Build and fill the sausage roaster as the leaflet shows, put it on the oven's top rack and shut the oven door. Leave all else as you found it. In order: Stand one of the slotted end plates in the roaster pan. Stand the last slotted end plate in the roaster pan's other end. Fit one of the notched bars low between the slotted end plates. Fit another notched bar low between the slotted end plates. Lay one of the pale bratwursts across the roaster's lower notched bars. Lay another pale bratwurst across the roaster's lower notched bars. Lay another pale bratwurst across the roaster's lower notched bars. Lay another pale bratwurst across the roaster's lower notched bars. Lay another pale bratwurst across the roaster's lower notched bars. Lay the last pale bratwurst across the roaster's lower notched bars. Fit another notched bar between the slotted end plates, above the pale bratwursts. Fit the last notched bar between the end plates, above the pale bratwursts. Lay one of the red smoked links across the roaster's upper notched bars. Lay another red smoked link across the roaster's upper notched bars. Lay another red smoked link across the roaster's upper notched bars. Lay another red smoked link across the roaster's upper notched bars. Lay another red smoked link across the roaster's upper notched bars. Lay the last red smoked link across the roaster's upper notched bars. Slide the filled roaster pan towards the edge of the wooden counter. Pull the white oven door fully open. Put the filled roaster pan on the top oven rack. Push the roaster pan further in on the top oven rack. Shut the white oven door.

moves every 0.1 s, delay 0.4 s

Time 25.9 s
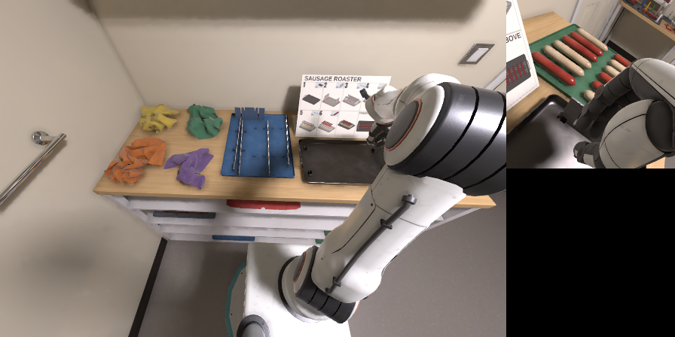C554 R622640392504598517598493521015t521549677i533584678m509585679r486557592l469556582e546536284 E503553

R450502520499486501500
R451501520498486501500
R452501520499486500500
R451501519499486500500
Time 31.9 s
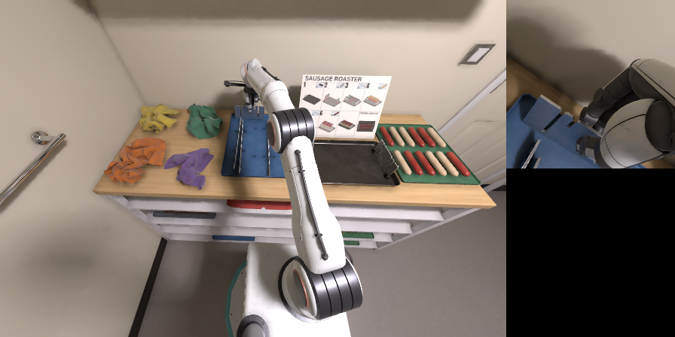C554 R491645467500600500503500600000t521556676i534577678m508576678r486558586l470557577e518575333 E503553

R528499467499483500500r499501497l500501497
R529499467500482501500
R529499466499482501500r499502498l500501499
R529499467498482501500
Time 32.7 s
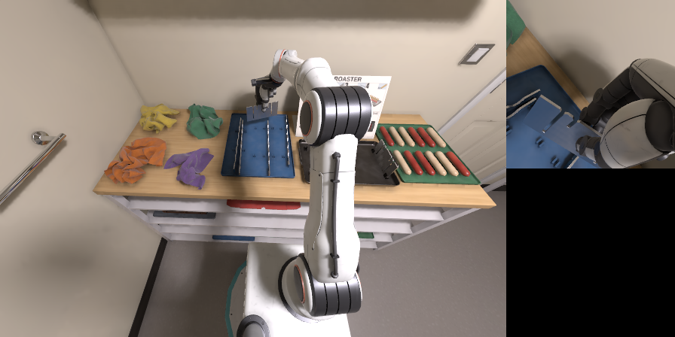C554 R512636443501600501458499591000t521556676i534577678m508576678r485560580l469560572e532551314 E503553

R529500467498482500500
R529500466498482500500
R528500466498482501500
R528499467498482501500
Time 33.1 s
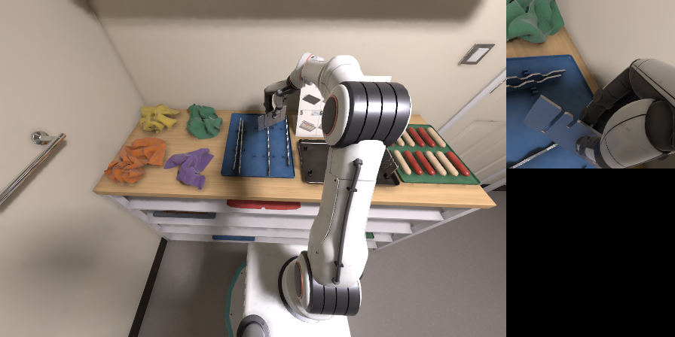C554 R522636431500600502438499579000t521556676i534577678m508576678r485560580l469560572e539546307 E503553

R528500467498482500500
R529500466498482500500
R528500466497482500500
R527500467497482500500
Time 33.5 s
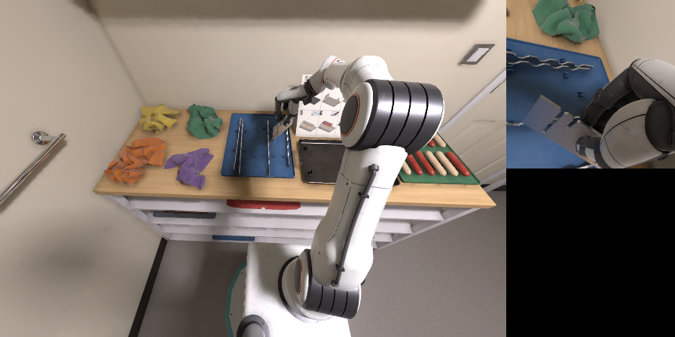C554 R534636417500600502419499559000t521556676i534577678m508576678r485560580l469560572e544544303 E503553

R527500468497482500500
R528500467498482500500
R528503467498482500500
R526507469497484499500
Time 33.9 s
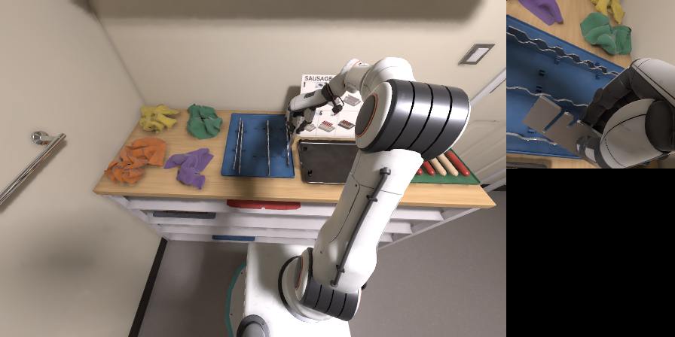C554 R546636402500600502406499534000t521556676i534577678m508576678r485560580l469560572e548543300 E503553

R518517479497489499500
R508523490497495500500
R502517495
R501506497
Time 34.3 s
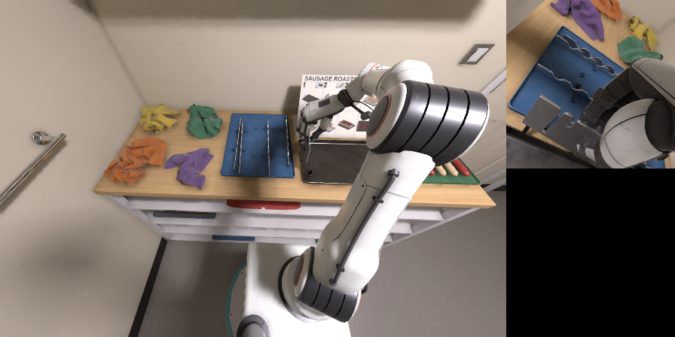C554 R558638388500600502400500509000t521556676i534577678m508576678r485560580l469560572e552543299 E503553

R500499499
hold
hold
hold
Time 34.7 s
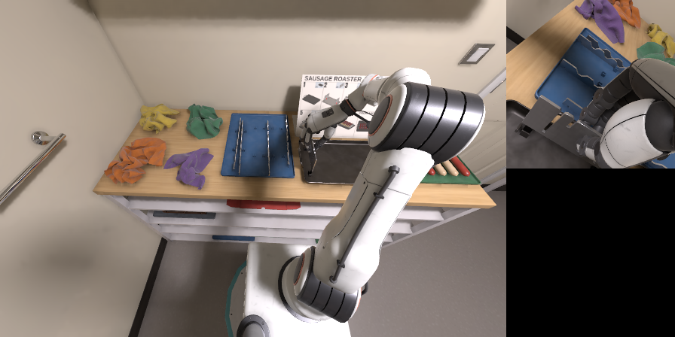C554 R560645386500600500400500504000t521556676i534577678m508576678r485560580l469560572e554545301 E503553

R499499498
R498499498
hold
hold
hold
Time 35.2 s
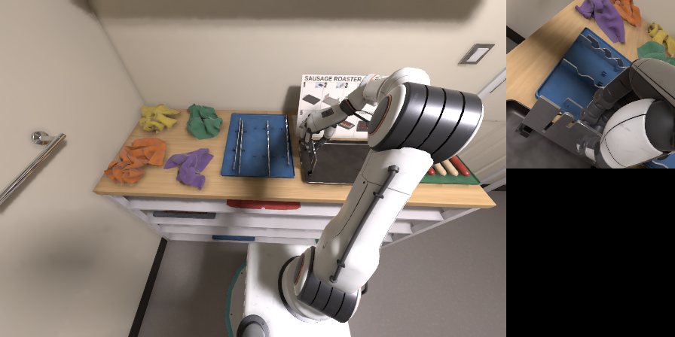C554 R560645386500600500400500504000t521556676i534577678m508576678r485560580l469560572e553545301 E503553

R502500499503499502500
R503503499505499503500
R503505499505499503500
R501507500504499503500
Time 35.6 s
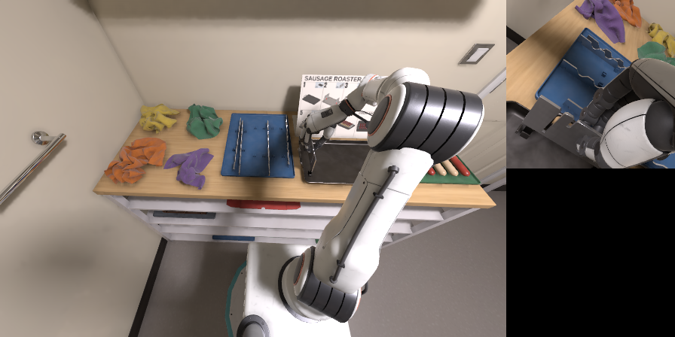C554 R560645386500600500400500504000t521556676i534577678m508576678r485560580l469560572e553545301 E503553

R500509499
R500510498
R500507497
R500503496
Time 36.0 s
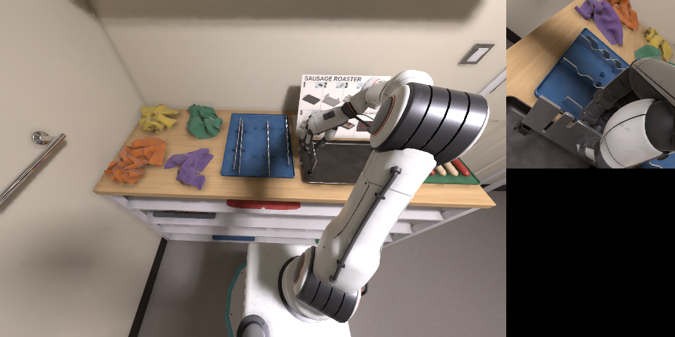C554 R560647386496600506400496503000t521556676i534577678m508576678r485560580l469560572e555545301 E503553

R500500496
R500500497
R500502498499500500500
R500504500498500500500
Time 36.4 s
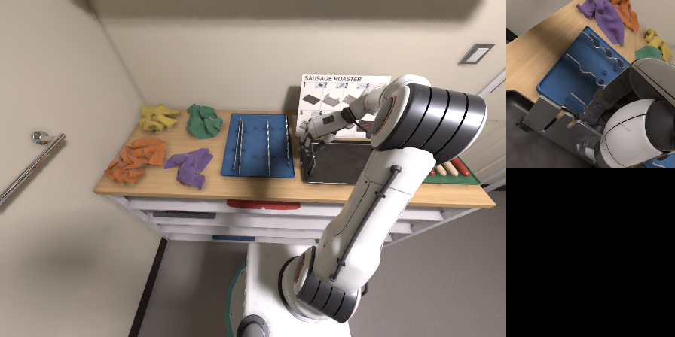C554 R560651386495600506400495502000t521556676i534577678m508576678r485560580l469560572e555545301 E503553

R500505501496500500500
R500505502496500500500
R500504502497500500500
R500502502
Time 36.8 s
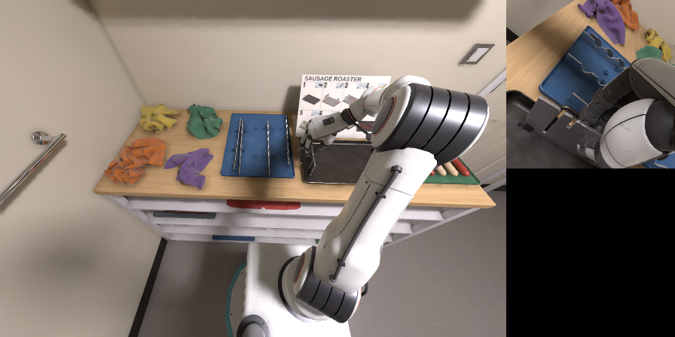C554 R561652386495600505400495502000t521556676i534577678m508576678r485560580l469560572e556546302 E503553

hold
hold
hold
Rt501507498i499496499m500497499
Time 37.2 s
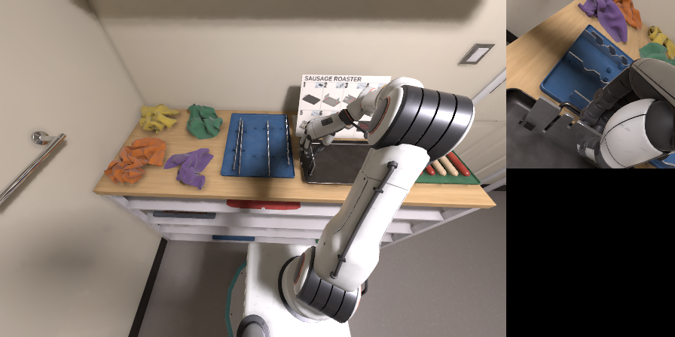C554 R561654386495600500400495503000t521556676i534576678m508576678r485560580l469560572e557548306 E503553

Rt499500500i500499500m500499500
R500498499t500499500i500501500m500501500
Rt500499500i500502500m500502500
R500498499t500499499i500503499m500502499
R500495499t500498500i500503500m500503500
R500482499t500495500i500504500m500505500r500500504l501497503
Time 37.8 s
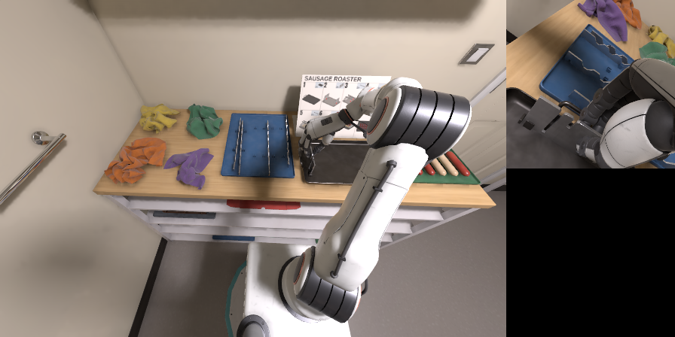C554 R561654387495600501400495503002t521554677i534577678m509577679r485560580l469560572e557548306 E503553

R498470499t500496500r500498505l500498504
R492471501500500499500i500502500r501496506l501497508
R483481505500500498500r500498508l501499505
R468491510499500495500
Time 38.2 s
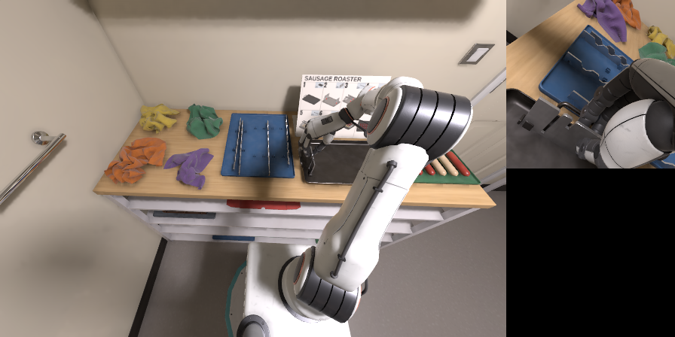C554 R561651387495600501400495503008t521552677i534581678m509581678r486560581l469559573e556547305 E503553

R455499514499500493500r500501505l500500502
R448503516500500493500r500500503l500500502
R448504516501500493500r500500503l500500502
R449505516501500493500l501500502
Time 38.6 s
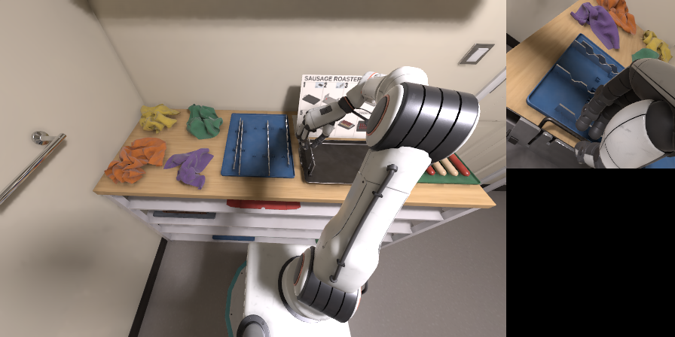C554 R553642389499600500400499503013t521549676i534583678m509584678r486557590l469556580e551545302 E503553

R448505516501500493500l501500502
R449506516501500493500
R450505516501500493500l500499501
R450506516502500493500
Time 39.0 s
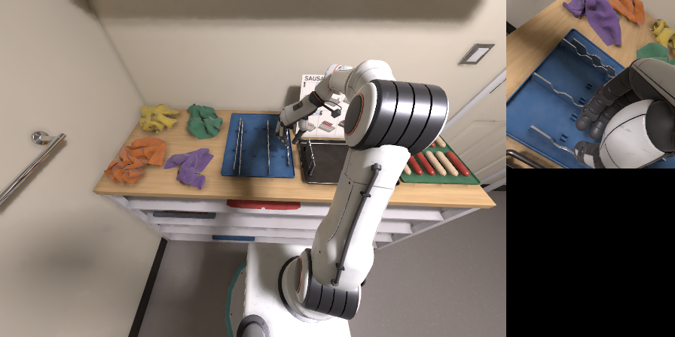C554 R529644398512599499401512503013t521549676i534583678m509584678r486557594l469556583e542545305 E503553

R450506516502500494500
R449506516501500494500
R449506516501500493500l501500500
R449506516501500493500
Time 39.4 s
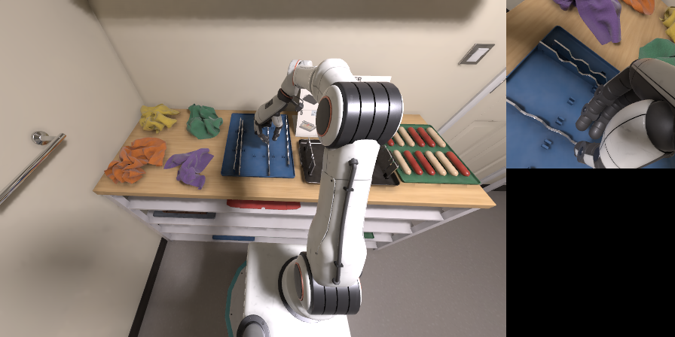C554 R509647405523597498403523503013t521549676i534583678m509584678r486557594l469555584e532548310 E503553

R451506516502500494500
R458505514502500495500
R467504510501500496500
R483502505501500498500
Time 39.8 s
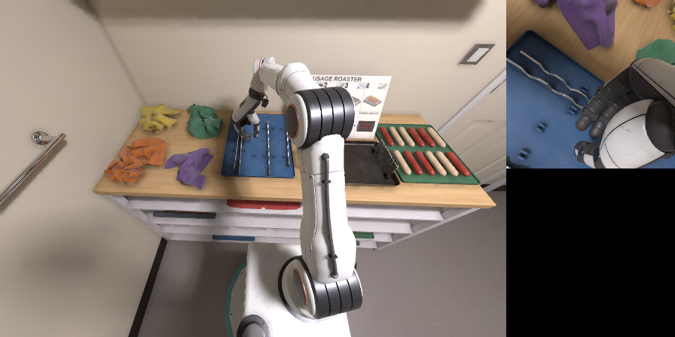C554 R488649412533594498406534503013t521549676i534583678m509584678r486557594l470555584e521556319 E503553

hold
hold
hold
hold
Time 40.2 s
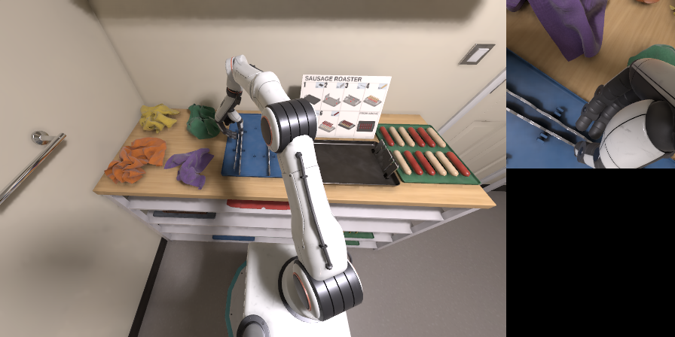C554 R474651416540592498408540504013t521549676i534583678m509584678r486557594l470555584e512565325 E503553

hold
R501498500
R502498500
hold
hold
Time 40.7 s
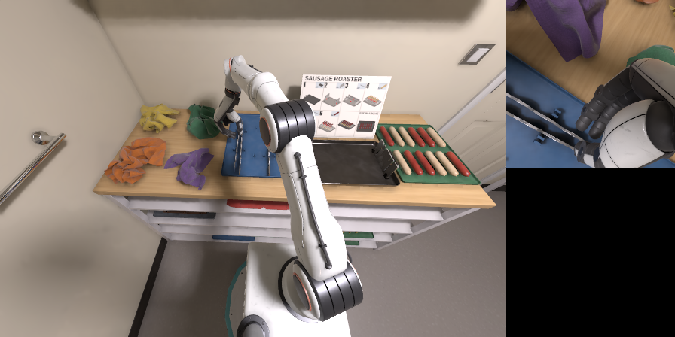C554 R474651417540592499408540504013t521549676i534583678m509584678r486557594l470555584e512565324 E503553

hold
R500513498
R500526497
R499526497
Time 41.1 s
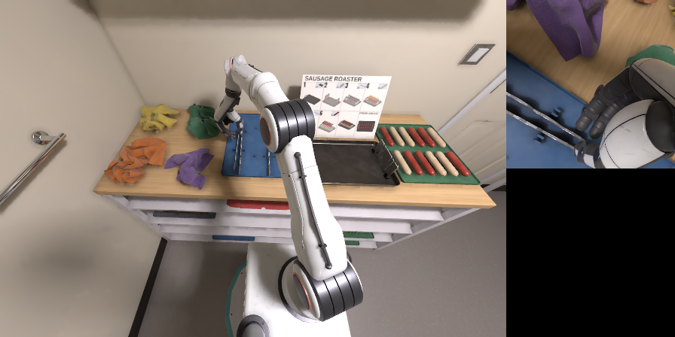C554 R474651417539592499408539504013t521549676i534583678m509584678r486557594l470555584e512565325 E503553

R498516498
R496507499
R495502499
R498503499t501500500
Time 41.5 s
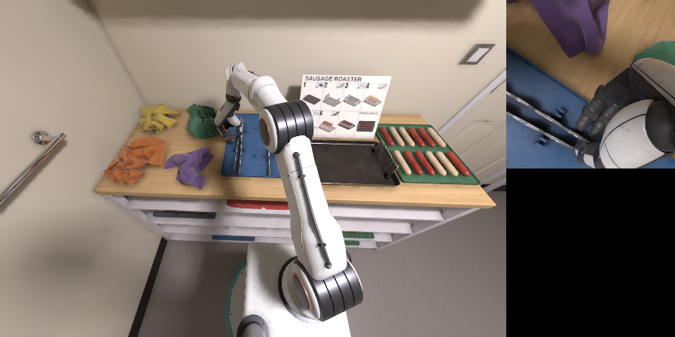C554 R473661416540592498408540504013t521549676i534583678m509584678r486557594l470555584e512566325 E503553

R502505499
R503504499
hold
Rt503502500
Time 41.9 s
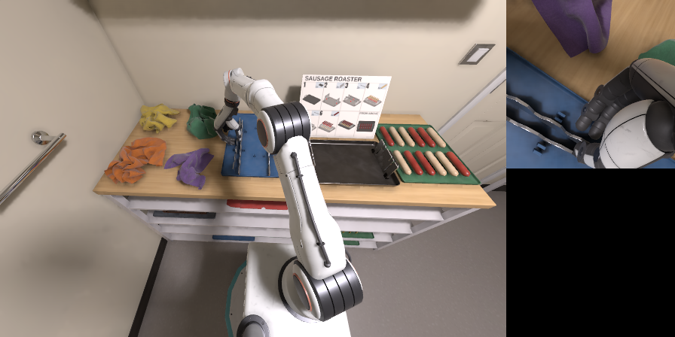C554 R472662417540592499408540504013t520549676i534583678m509584678r486557594l470555584e511567326 E503553

Rt504502500
hold
Rt505503500
hold
Rt505503500
Rt504505500i500498500m500497500
Rt502507500i500496500m500494500
R501502498i500495500
R501502499t502508499i500495500m500494499
